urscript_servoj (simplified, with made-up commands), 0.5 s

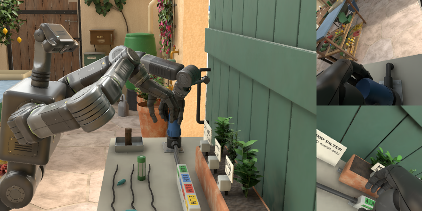R joints 125 46 -83 117 -103 97 -103, 484 -175 206, 8 -1 -100, 98 -17 8, 39, tips 15 20 125, 21 74 126, 4 74 125, -12 75 122, -27 77 109. L joints 129 -3 -133 52 126 -114 155, 557 112 121, 0 0 -100, 48 -88 0, 44, tips 15 -18 125, 21 -77 126, 4 -76 126, -13 -72 121, -28 -74 109. Torso joints 183. Base. Camera 368 -1432 548, 8 97 -23, 100 -8 0
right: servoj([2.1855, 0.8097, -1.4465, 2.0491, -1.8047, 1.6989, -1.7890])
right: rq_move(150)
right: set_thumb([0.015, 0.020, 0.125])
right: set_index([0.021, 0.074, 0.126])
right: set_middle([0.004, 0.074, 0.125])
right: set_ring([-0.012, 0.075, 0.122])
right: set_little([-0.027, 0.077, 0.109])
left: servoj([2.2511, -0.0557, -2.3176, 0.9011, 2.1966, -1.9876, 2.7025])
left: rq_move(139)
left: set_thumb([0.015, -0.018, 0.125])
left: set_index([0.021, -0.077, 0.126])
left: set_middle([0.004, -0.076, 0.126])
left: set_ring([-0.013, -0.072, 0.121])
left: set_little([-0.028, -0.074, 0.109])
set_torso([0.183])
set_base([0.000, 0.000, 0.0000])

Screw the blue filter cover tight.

right: servoj([2.1838, 0.8082, -1.4477, 2.0467, -1.8060, 1.6976, -1.7897])
right: rq_move(149)
left: servoj([2.3685, 0.1611, -2.1481, 1.4461, 1.7498, -1.6585, 2.2075])
left: rq_move(186)
left: set_thumb([0.017, -0.046, 0.117])
left: set_index([0.021, -0.059, 0.122])
left: set_middle([0.004, -0.066, 0.123])
left: set_ring([-0.013, -0.069, 0.121])
left: set_little([-0.028, -0.071, 0.109])
set_base([0.000, 0.000, -0.0004])
